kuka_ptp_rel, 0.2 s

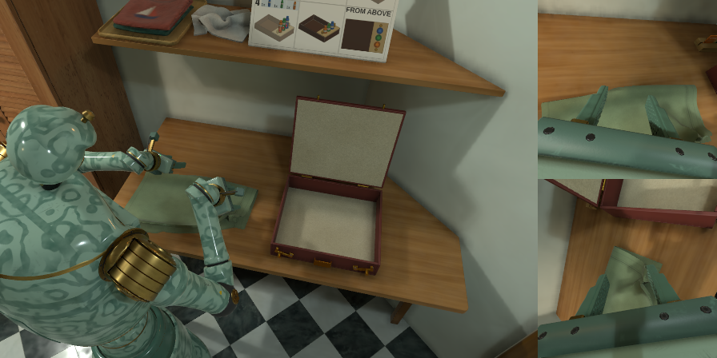R joints 25 15 -39 123 40 -119 -57, 468 -107 206, 65 3 -76, -49 -75 -45, 57. L joints 34 40 -56 123 33 -99 -82, 486 185 184, 75 5 -66, 8 -100 1, 57. Torso joints 394. Base. Camera -105 -654 1184, 54 38 -75, 59 -81 1

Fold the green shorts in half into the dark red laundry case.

R: PTP_REL {A1 -1.71, A2 -5.21, A3 1.50, A4 -1.76, A5 -0.70, A6 -4.19, A7 6.01}
R: GRIP(56.8)
L: PTP_REL {A1 1.50, A2 -1.98, A3 0.92, A4 -2.97, A5 4.81, A6 -2.15, A7 -0.58}
